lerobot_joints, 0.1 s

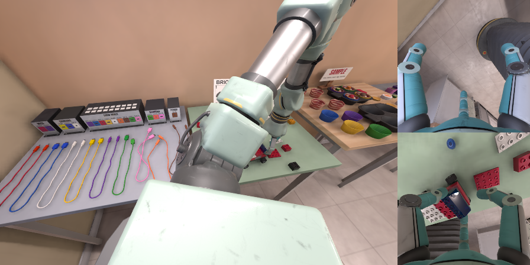R joints 31 144 -139 117 -1 20 -105, -202 -524 80, -1 2 -100, -85 52 2, 66, tips 0 -42 144, 31 18 142, -38 23 147. L joints 128 86 -94 130 -127 150 -88, 269 408 260, 0 0 -100, 25 -97 0, 142, tips 0 82 147, 71 -41 147, -71 -41 147. Torso joints 299. Base. Head -80 45. Camera 35 -80 556, 12 -70 -71, -98 -17 0
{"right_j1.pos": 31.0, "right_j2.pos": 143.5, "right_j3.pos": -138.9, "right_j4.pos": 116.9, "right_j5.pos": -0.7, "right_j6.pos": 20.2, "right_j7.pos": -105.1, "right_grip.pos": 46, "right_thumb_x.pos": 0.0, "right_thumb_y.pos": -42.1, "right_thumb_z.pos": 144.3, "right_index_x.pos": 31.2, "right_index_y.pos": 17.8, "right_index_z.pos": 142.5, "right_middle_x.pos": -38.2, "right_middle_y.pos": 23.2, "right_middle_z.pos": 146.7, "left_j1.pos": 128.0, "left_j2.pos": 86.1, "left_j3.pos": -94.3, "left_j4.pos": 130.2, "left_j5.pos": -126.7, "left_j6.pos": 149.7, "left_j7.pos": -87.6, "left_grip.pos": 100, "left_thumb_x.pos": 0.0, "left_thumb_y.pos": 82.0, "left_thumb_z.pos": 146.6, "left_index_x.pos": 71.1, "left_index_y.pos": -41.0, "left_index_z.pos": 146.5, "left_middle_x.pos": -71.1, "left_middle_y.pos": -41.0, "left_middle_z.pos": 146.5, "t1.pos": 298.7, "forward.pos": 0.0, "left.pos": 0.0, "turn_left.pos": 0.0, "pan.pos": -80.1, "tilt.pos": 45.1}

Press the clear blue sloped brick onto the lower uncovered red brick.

{"right_j1.pos": 32.0, "right_j2.pos": 142.9, "right_j3.pos": -139.4, "right_j4.pos": 116.8, "right_j5.pos": -0.4, "right_j6.pos": 19.1, "right_j7.pos": -104.7, "right_grip.pos": 36, "right_thumb_x.pos": 0.0, "right_thumb_y.pos": -38.2, "right_thumb_z.pos": 143.5, "right_index_x.pos": 31.3, "right_index_y.pos": 17.8, "right_index_z.pos": 142.4, "right_middle_x.pos": -34.5, "right_middle_y.pos": 17.9, "right_middle_z.pos": 145.8, "left_j1.pos": 128.0, "left_j2.pos": 86.1, "left_j3.pos": -94.3, "left_j4.pos": 130.2, "left_j5.pos": -126.7, "left_j6.pos": 149.7, "left_j7.pos": -87.6, "left_grip.pos": 100, "left_thumb_x.pos": 0.0, "left_thumb_y.pos": 82.0, "left_thumb_z.pos": 146.6, "left_index_x.pos": 71.1, "left_index_y.pos": -41.0, "left_index_z.pos": 146.5, "left_middle_x.pos": -71.1, "left_middle_y.pos": -41.0, "left_middle_z.pos": 146.5, "t1.pos": 298.7, "forward.pos": 0.1, "left.pos": 0.0, "turn_left.pos": 0.0, "pan.pos": -80.0, "tilt.pos": 45.1}
